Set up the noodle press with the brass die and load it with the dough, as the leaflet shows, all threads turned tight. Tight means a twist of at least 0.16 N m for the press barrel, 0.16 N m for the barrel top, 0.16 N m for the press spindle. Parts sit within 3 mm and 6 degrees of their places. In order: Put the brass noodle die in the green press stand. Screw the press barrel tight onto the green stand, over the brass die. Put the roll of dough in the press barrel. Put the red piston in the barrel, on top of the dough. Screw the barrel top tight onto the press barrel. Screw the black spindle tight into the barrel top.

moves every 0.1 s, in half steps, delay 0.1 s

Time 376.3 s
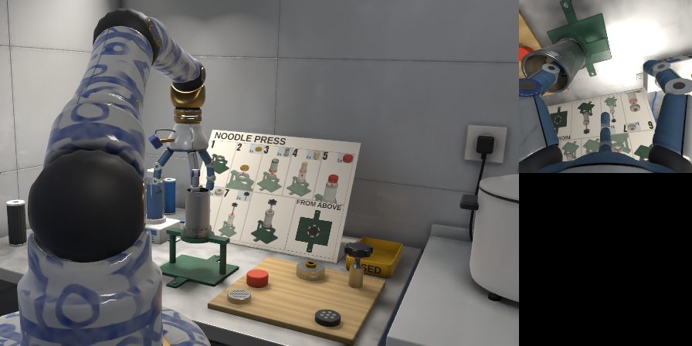C511 R460561519500600500464500593119t500432646i558534647m441534646e450488439

R500458500t500500501
R500450500
R500456500
R500468500
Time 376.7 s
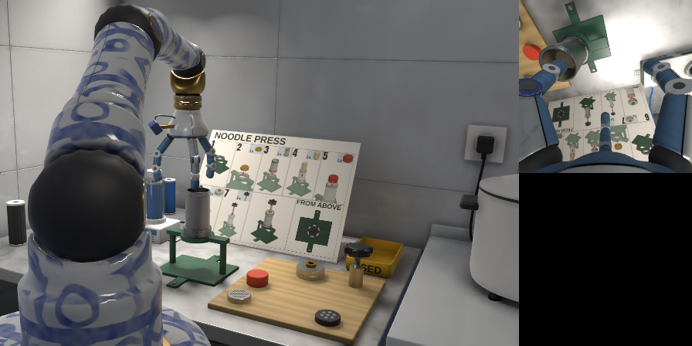C511 R460552519500600501464499593119t500432647i558534647m441534646e451486438

R500484500
hold
hold
hold
R500498500
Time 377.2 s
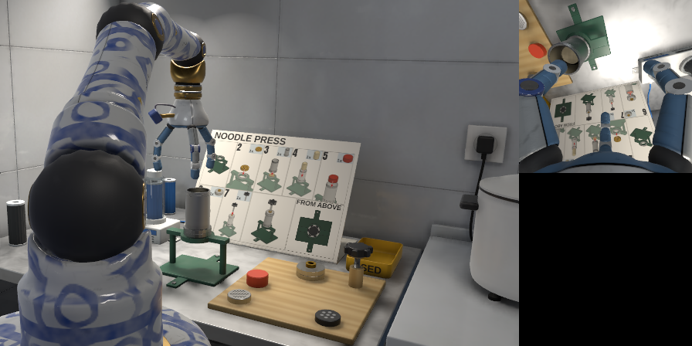C511 R460549519500600501464500593119t500432647i558534647m441534646e451486438

hold
hold
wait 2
R515500485500494500500t500503500i498499500m503498500e495486493
R533500470497488501500t500508500i493496500m508496500
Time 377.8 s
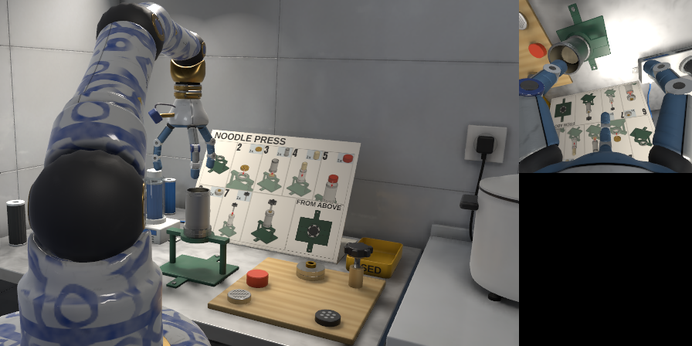C511 R460549519500600500464500593119t500432647i558534647m441534646e451485438

R555498451499484502500t500512500i490495500m511494501
R576496435500478500500i490494500m511494501
R586496420500476500500t500506500i490494500m511494500
R591498416498476499500t500504500i490494500m510494500
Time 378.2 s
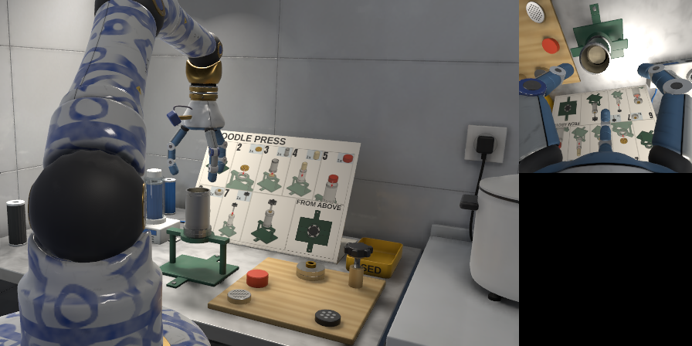C511 R474548508500600500451499587096t500444647i548528647m452528647e455473428

R594502413498476499500t500504500i490494500m510494500
R593512417498476499500t500506500i490494500m510494500
R579542428498478499500t500508500i490494500m509495500e525480475
R564576444498478499500t500509500i495497500m505497500e523498497
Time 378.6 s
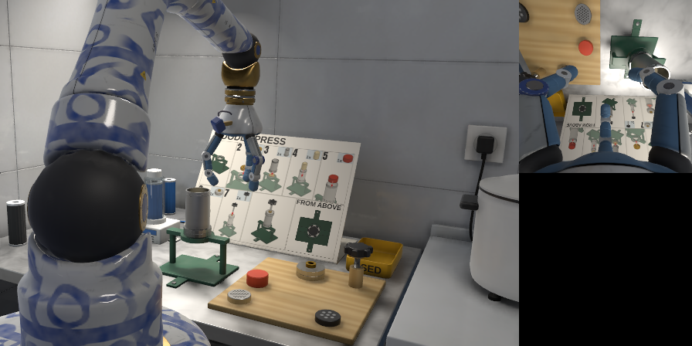C511 R494551490500600500436499577074t500449647i537521647m464521647e462464419

R537600466498476499500t500512500i496498500m503498500e520514518
R516608484500476500500t500501499m502499499e515526531
R503596495500476500500t500503499i492496498m507496498
R500576500500478500500t500503500i499499500m501500500
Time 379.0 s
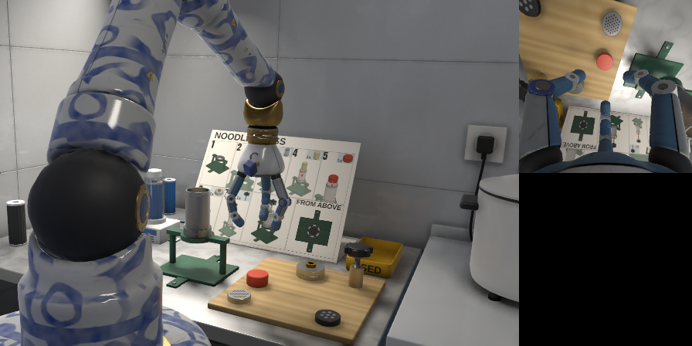C511 R501570483499600500425500566061t500459647i532519647m468518647e465467422

R500552500501482498500
R500532500501486498500t500504501
R500514500t500502499i498499499m502499499
R500504500500498500500t500502500i500501500m499500500
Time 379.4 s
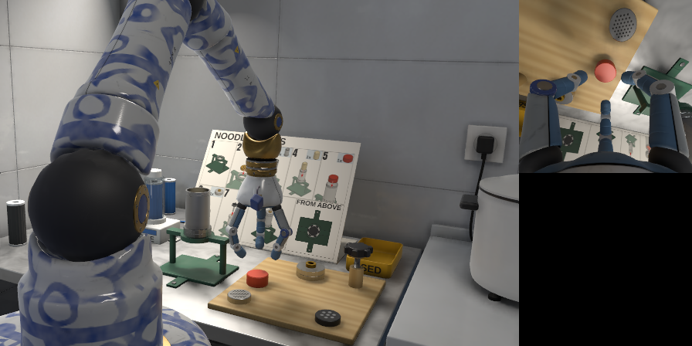C511 R501583483500600500416500554056t500462647i531517647m470518647e468472427

Ri501501500
hold
hold
R501512498
R500528496
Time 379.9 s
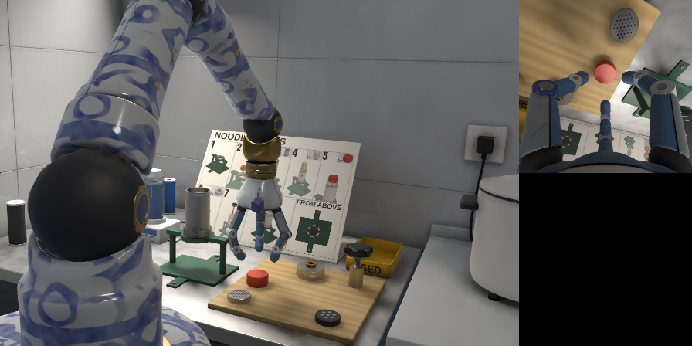C511 R501583483500600500416500554056t500464647i531518647m469518647e468472427

R500540496
R499544497t500503500i498499500m503499500
R500536500t500509500i493496500m507496500
R500524500t500513500i490494500m510494500
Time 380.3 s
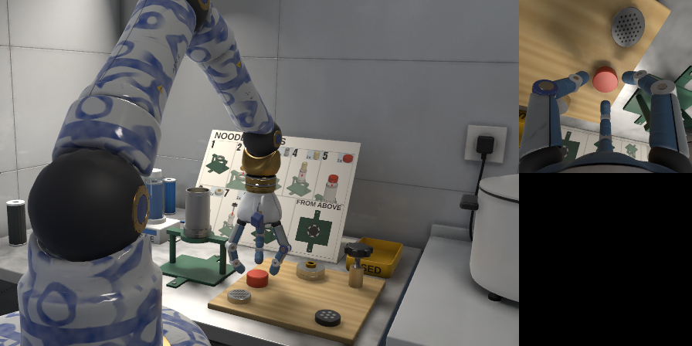C511 R501592483500600500416500554053t500466647i530518647m470517647e469476431

R500510500t500511500i490494500m510494500
Rt500504499i496497499m505497499
Rt500505497i492495496m508495496
Rt500509496i487493494m512493494
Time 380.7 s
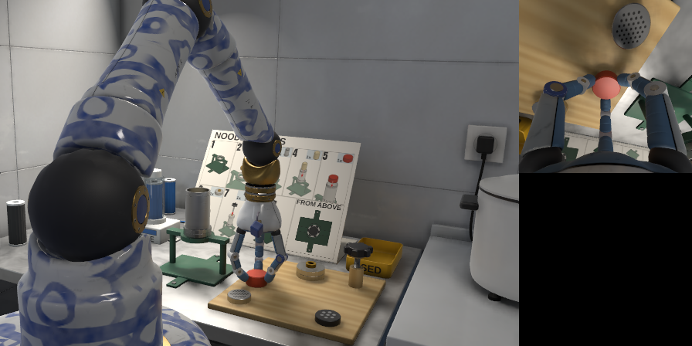C511 R501594483500600500416500554038t500474647i524514647m477514647e470477431

Rt500510496
Ri488494495
hold
hold
R500484500
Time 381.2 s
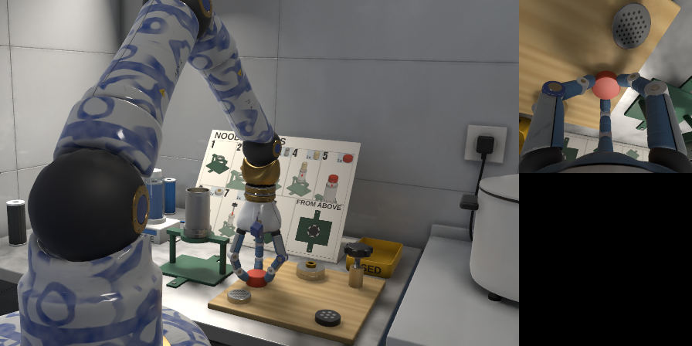C511 R501594483500600500416500554036t500475646i523513646m477513646e470477431

R500464500500498500500
R500438500500490500500
R500416500500482500500
R495398502500478500500
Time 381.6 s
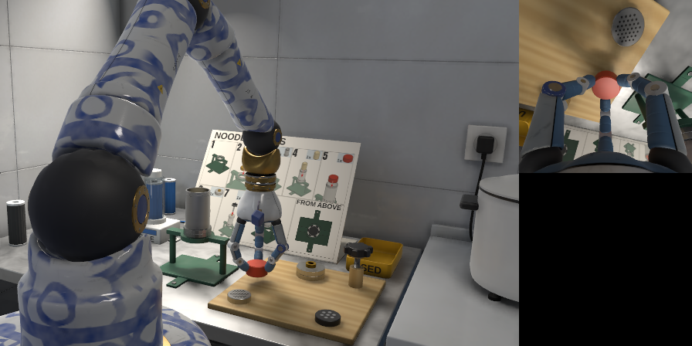C511 R501584483500600500413500550036t500475646i523513646m477513646e469471426

R486386508500474500500e483460456
R468388521500474500500e477472467
R449398533499474502500e478482478
R431416546497472501500
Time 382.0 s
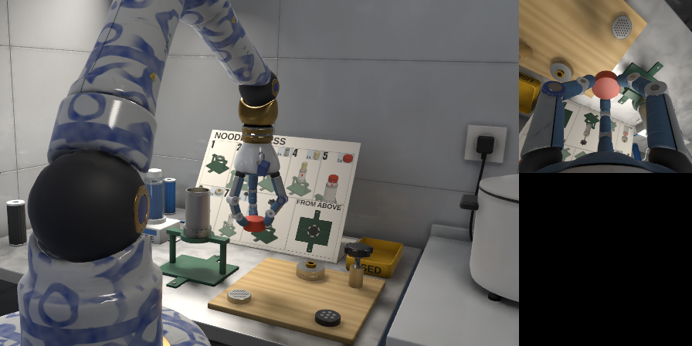C511 R496560486500600501406500533036t500475646i523513646m477513646e465464418

R417432554500472500500
R411442556500472500500
R416450552499472502500
R432466544499474502500
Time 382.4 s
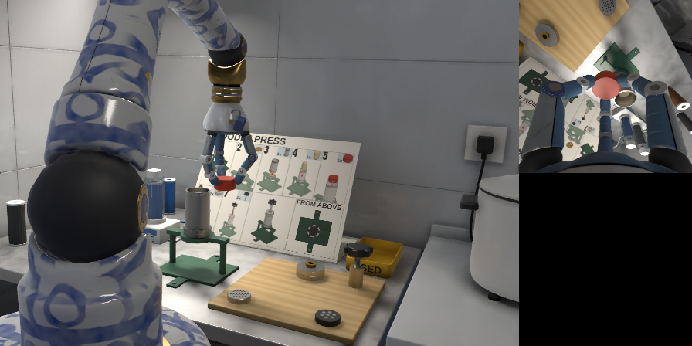C511 R480547495500600500401500515036t500475646i523513646m477513646e461464419

R446482534500474500500
R466502520502478501500
R486514508502484501500
R497512501500490500500
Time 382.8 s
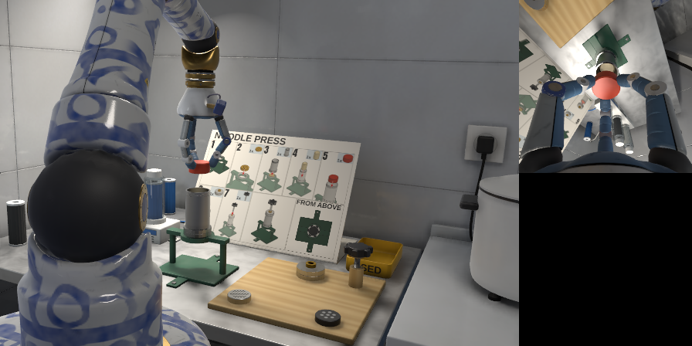C511 R468543503500600500400500495036t500475646i523513646m477513646e458468423

hold
hold
hold
hold
hold
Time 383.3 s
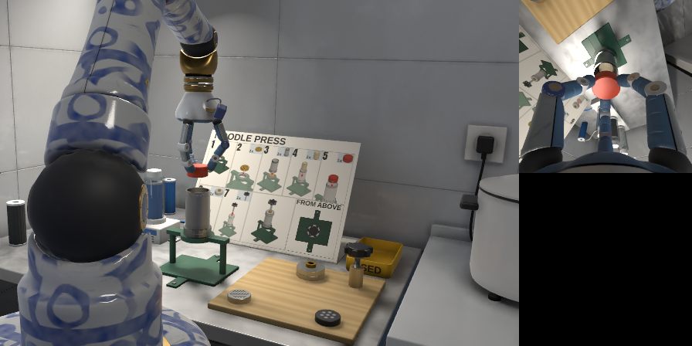C511 R468544503500600500400500492036t500475646i523513646m477513646e458468423

hold
R502516501
R502530501
R502536501
R501532498i489493495m512494495
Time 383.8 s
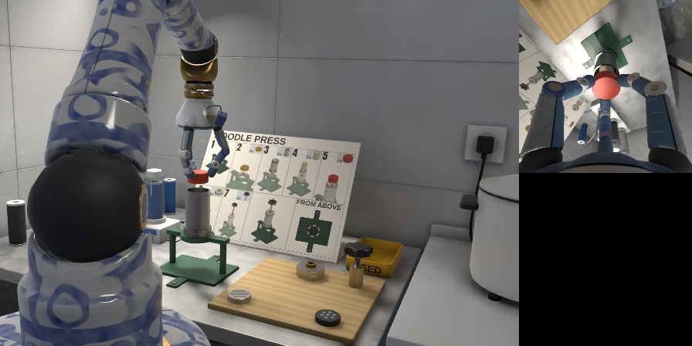C511 R468548503500600500400500492036t500475646i523513646m477513646e458469424

R501526498
R500520500t500507498i492494497m509496497
R500512500t500502499i497498499m503498499
Rt500499500i500501500m499500500
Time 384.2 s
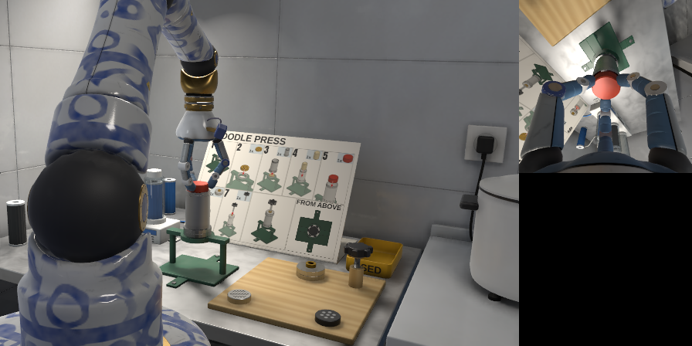C511 R468554503500600500400500492037t500474646i524513646m477513646e458470425

Rt500499500i501501500
R500500500t500498500i501501500m498501500
Rt500498500i502501500m498501500
Rt500494500i504503500m495503500
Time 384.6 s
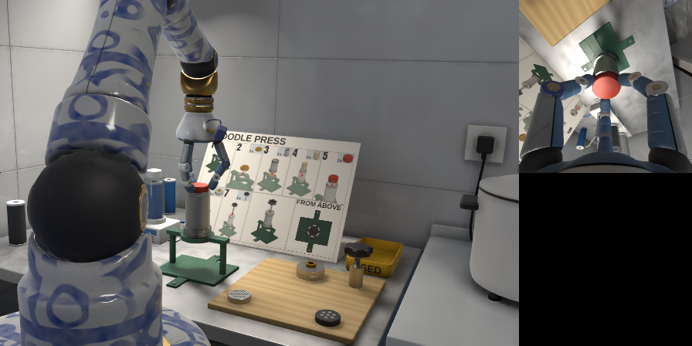C511 R468554503500600500400500492040t500472647i525514647m476514646e458470425

Ri503502500
Rm497502500
hold
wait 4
R503482499t500495500i505503500m495503500
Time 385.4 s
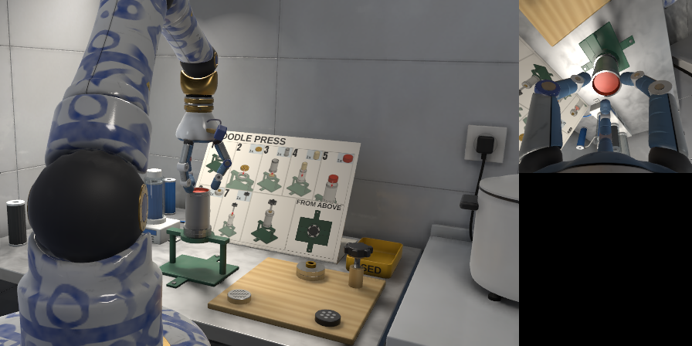C511 R468554503500600500400500492050t500467647i528516647m471516647e458470425

R510464499499496502500t500490500i509505500m491505500
R540470495499492502500m492505500
R571490492500488500500t500494500e524498498
R595516489500486500500e535504503
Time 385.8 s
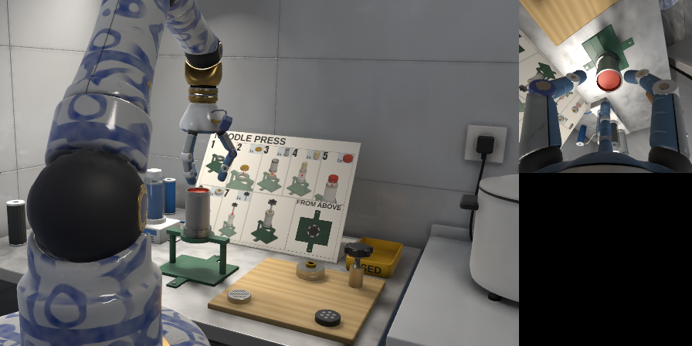C511 R474549502500600500401500488067t500458647i536521647m464521647e461469424

R608536487500484500500i501501500e545512509
R615546487500484500500e552520513
R618548486500486500500e555524512
R616548485500486500500e558530514
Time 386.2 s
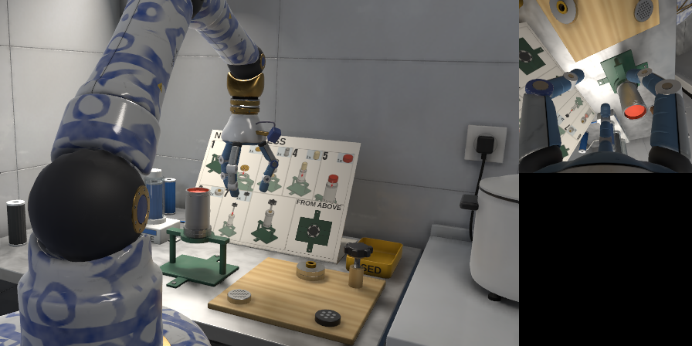C511 R495555500500600500403500477070t500457647i537521647m463522647e469472426

R613548486501486498500e558534514
R606554486501486498500e558538514
R593560490501486498500e554542514
R563564494501484498500e541538514
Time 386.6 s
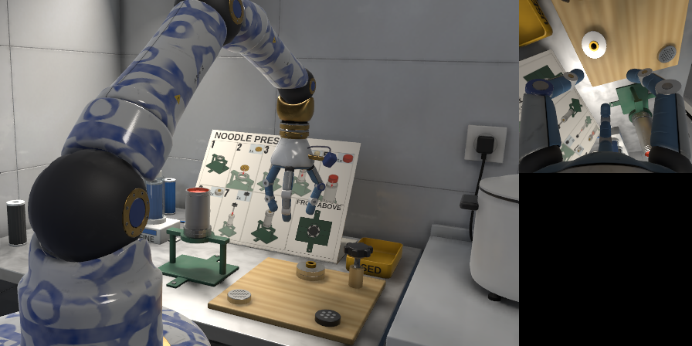C511 R519567497500600499406499467070t500457647i537522647m463522647e482479430

R534562496501486498500e525530512
R514548496500488500500e513522510
R504532497502492501500
R500516500
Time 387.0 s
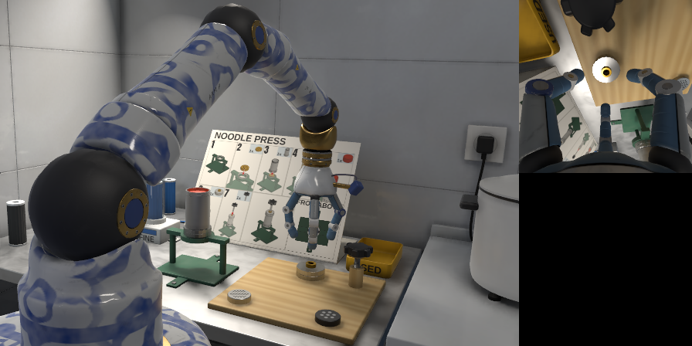C511 R529579496500600499410499457070t500457647i537522647m463522647e489487432

R500504500501498498500
hold
hold
hold
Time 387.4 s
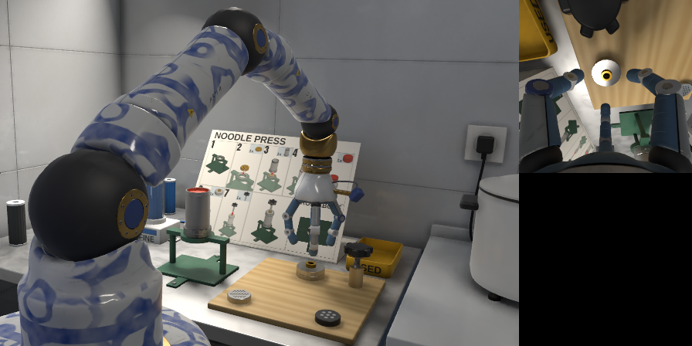C511 R529581496500600500410500455070t500457647i537522647m463522647e489487433

R498516499
R498536499
R498550499
R499556497t500503500i498499500m502499500
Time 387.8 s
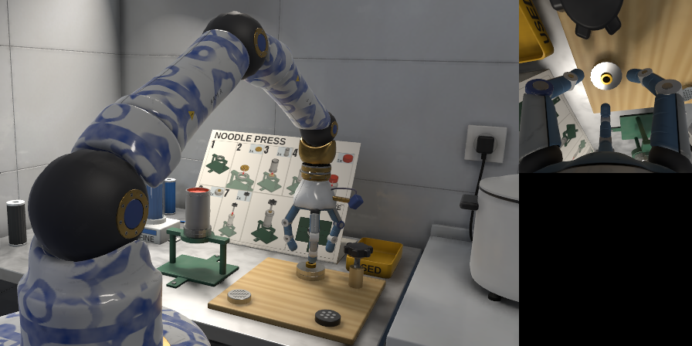C511 R529587496500600500410500455070t500457647i537522647m463522647e490489433

R501544498t500509500i493496500m507496500
R500530500t500512500i490494500m510494500
Rt500508500i493496500m507496500
R500504500t500504499i495497499m505497499
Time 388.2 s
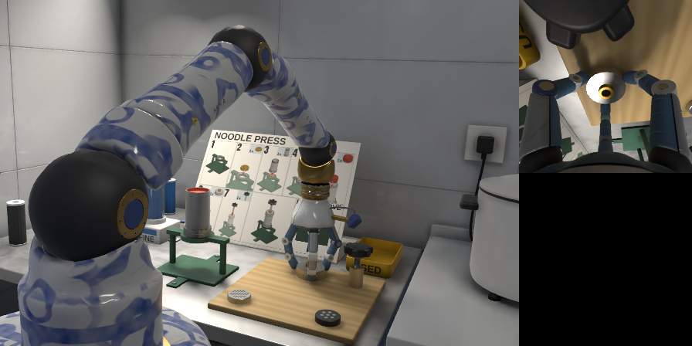C511 R528595496500600500410500456055t500465647i531518647m469518647e491493435

Rt500508497i489493496m511494496
Rt500514495i482489493m517490493
hold
hold
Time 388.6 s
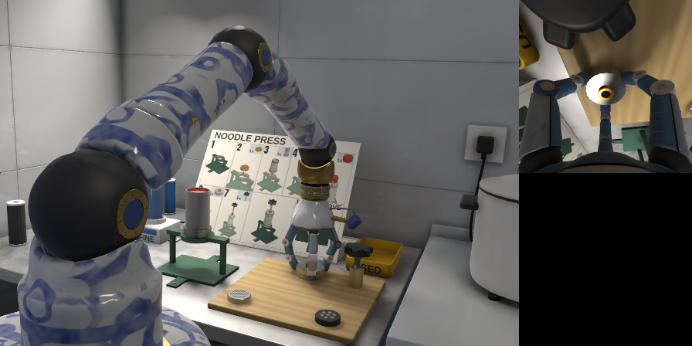C511 R528595496500600500410500456052t500466646i530517646m470517646e491493436

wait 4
R500484500
R498464499
R493438501500494500500
R483418502500488500500
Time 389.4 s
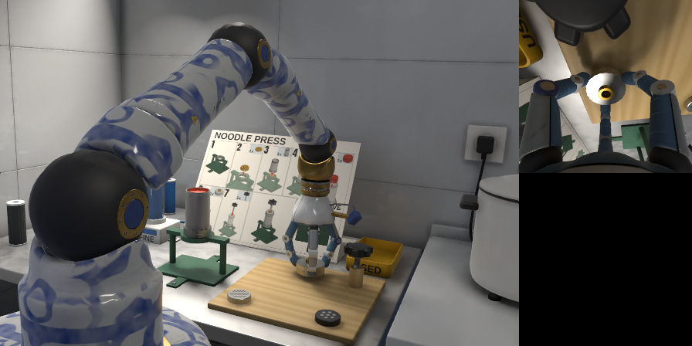C511 R528592496500600500410500456052t500466646i530517646m470517646e491491435

R460406505500484500500
R438404509499482502500e457448478
R416414510499480502500
R404426513500480500500
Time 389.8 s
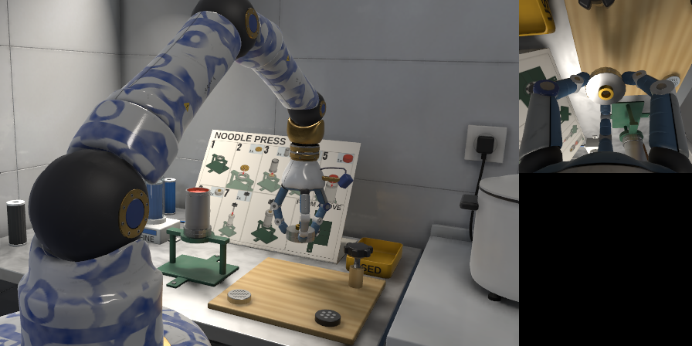C511 R518570497500600500417500444052t500466646i530517646m470517646e482478429

R399432512500480500500
R396434513499480502500
R395434515499480502500
R395434515499480502500
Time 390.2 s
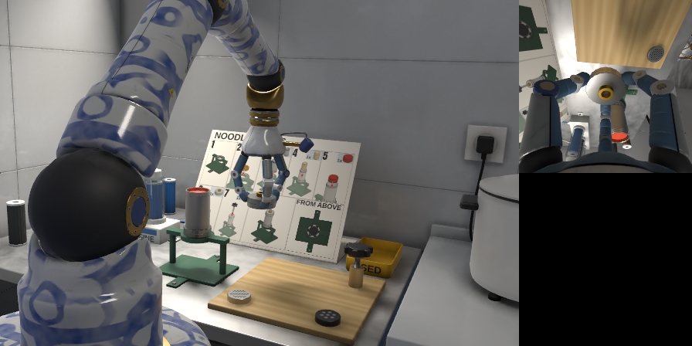C511 R496556500500600500426500432052t500466646i530517646m470517646e472470424

R402438512500480500500
R407444510500478500500
R421456511499480502500
R440474510499482502500
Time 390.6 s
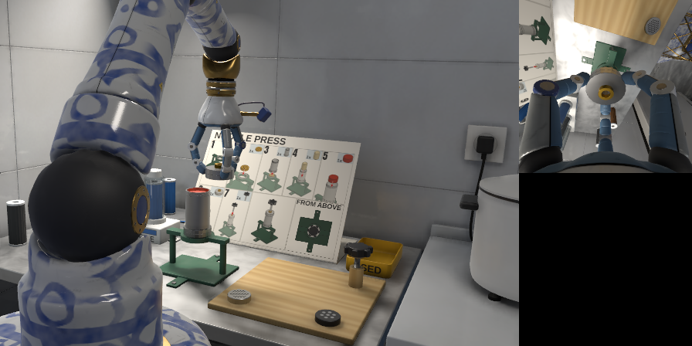C511 R475543502500600501438501422052t500466646i530517646m470517646e465467422

R465496506499484502500
R484512500500488500500
R496512500500494500500
hold
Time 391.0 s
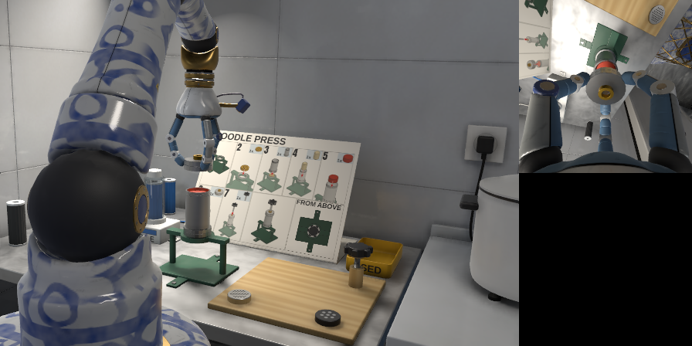C511 R468543503500600500446500416052t500466646i530517646m470517646e463468423

hold
R503500499
hold
hold
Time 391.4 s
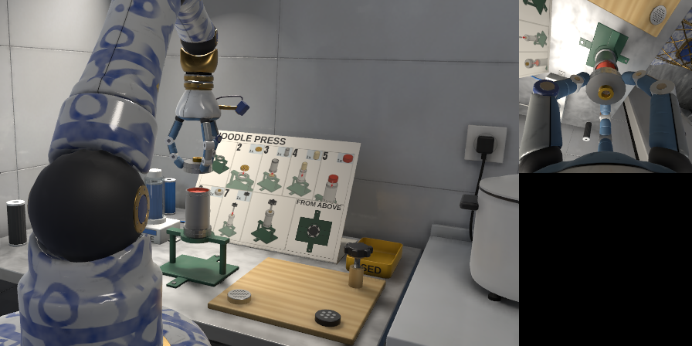C511 R468543503500600500447500415052t500466646i530517646m470517646e464468423

hold
R500516500500488500500e495502504
R500536500500476500500e496506507
R500544500500474500500
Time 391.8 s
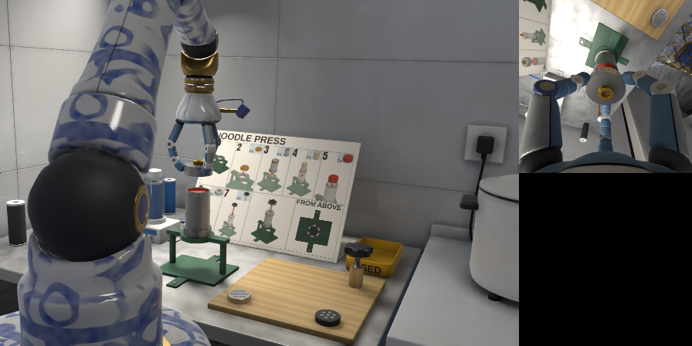C511 R468546503500600500452500412052t500466646i530517646m470517646e463468423

R501540498500478500500
R501530498500488500500
R501522498500500500500
R500510500500530500500
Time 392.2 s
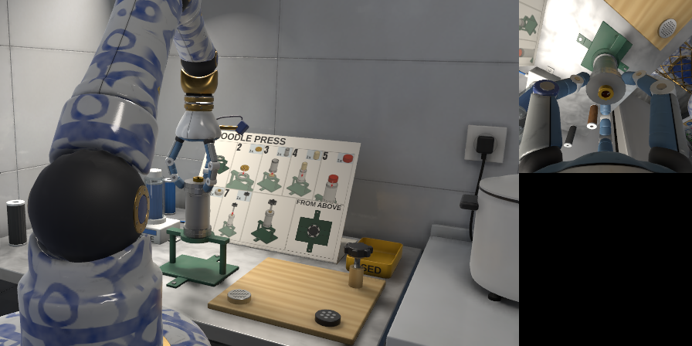C511 R468554503500600500463500407052t500467646i530517646m471517646e464470425

R500504500500564500500
R500504500500592500500
R500504500500610500500
R500504500500618500500
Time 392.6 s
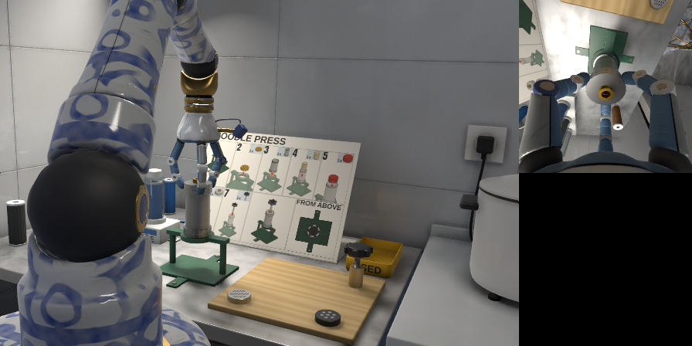C511 R468554503500600500416500446052t500466646i530517646m471517646e461470425

R500504500501620498500e470502504
R500504500501618498500
R500504500500618500500m515489495
R500502500500618500500
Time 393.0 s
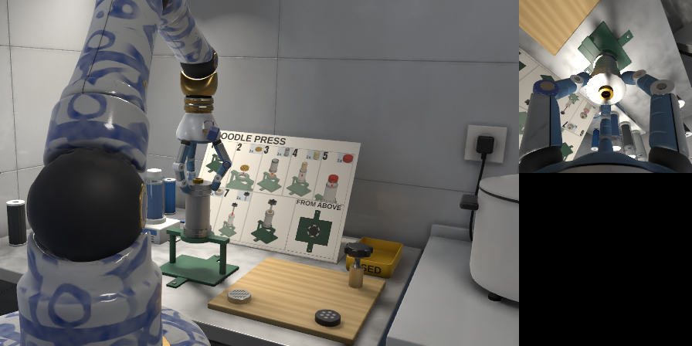C511 R468554503500600500405500530052t500466646i530517646m471517646e456470426

R500502500500618500500
R500502500501620498500e470508504
R500502500501620498500
R500502500500618500500
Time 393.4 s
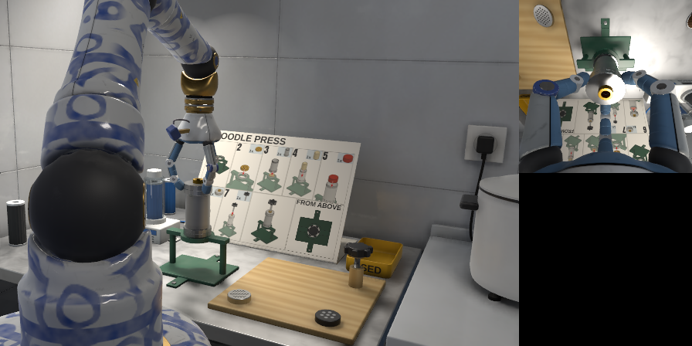C511 R468555503500600500453500588052t500466646i530517646m471517646e452471426

R500502500500618500500
R500502500500620500500
R500502500499618497500e468514507
R499502502498618499500
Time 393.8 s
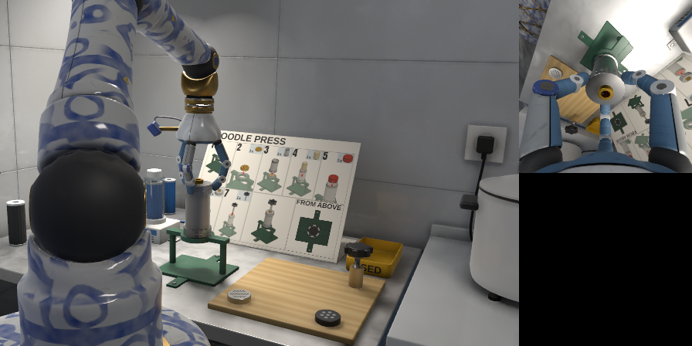C511 R468555503500600500547500588052t500466646i530517646m471516646e445474427

R499500502500620500500
R500500500501620498500
R500500500501618498500e469516506
R500500500500616500500
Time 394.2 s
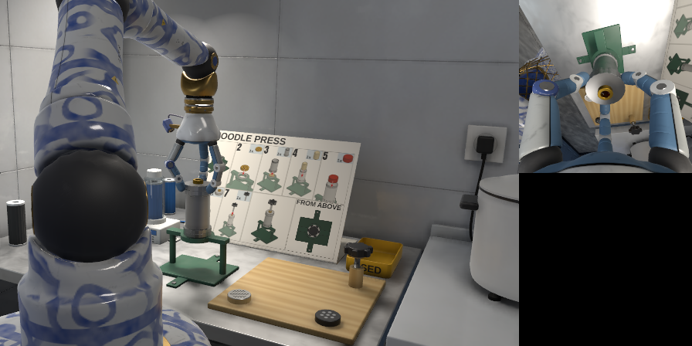C511 R468555503500600500598500519052t500466646i530517646m470516646e439477429

R500500500500616500500
R502500501501616498500
R500498500501618498500
R499496502500618500500e475524509
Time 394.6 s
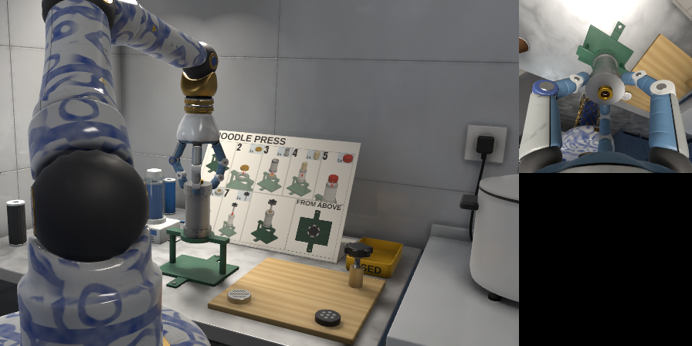C511 R468555503500600500578500437052t500466646i530517646m470516646e435480430

R501494503500614500500
R500492500501596498500
R500492500501574498500i484490494m517490493
R500492500500542500500
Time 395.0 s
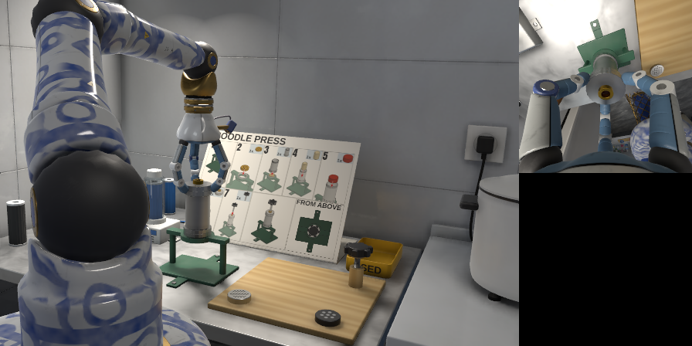C511 R468555503500600500522500403052t500466646i530517646m470517647e431484431

R500492500500516500500
hold
hold
R500496500500502500500t500510497i487492495m512491495
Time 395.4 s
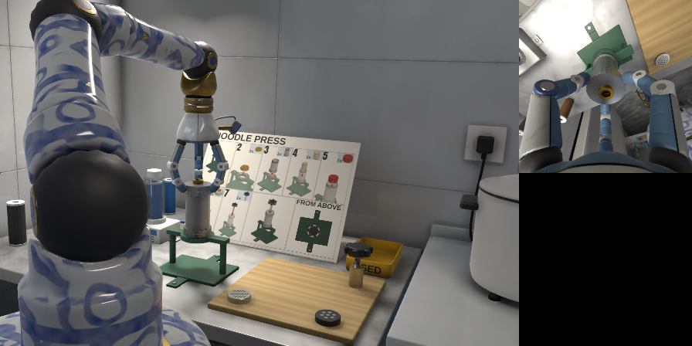C511 R468555503500600499510499400052t500467646i530517646m470518647e430484432

R500498500500498500500t500503499i496497499m504497499
R503498499500472500500t500499500i501500500m499500500
R501498498500438500500t500499500i501500500m499501500
R500500500500408500500t500498500i502501500m499501500e512486495
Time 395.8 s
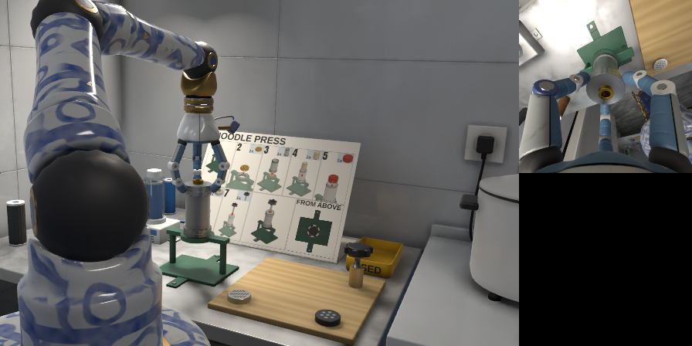C511 R468555503500600500524500403055t500465646i531518646m468518647e431484431

R500500500500390500500t500498500i502501500m499502500
R500500500499384502500t500494500i505503500m496503500
R501500498499382502500t500494500m495503500
R503500499500382500500m496502500e520484493
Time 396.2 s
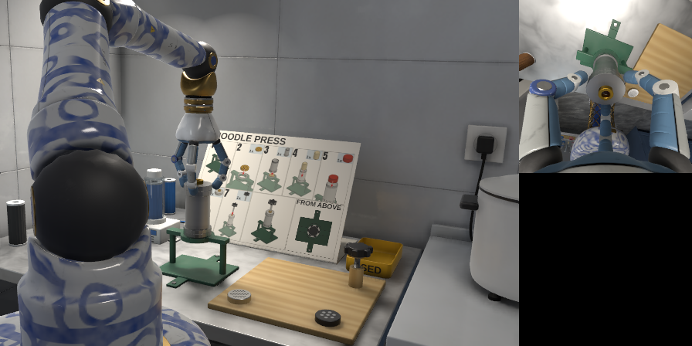C511 R468555503500600500587500451063t500461646i534520647m466520647e435480430

R500500500500380500500m498501500
R500500500499382502500i501500500
R501500498499382502500
R500500500500382500500
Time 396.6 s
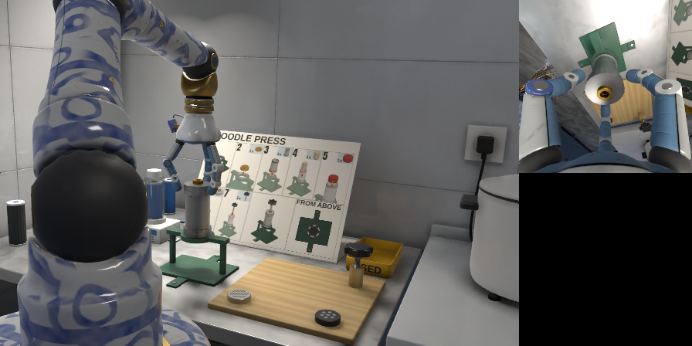C511 R468555503500600500588500547069t500458646i537521646m463521647e442475428

R500500500500380500500e519490495
R500498500499382502500
R500500500499382502500
R501500498500382500500
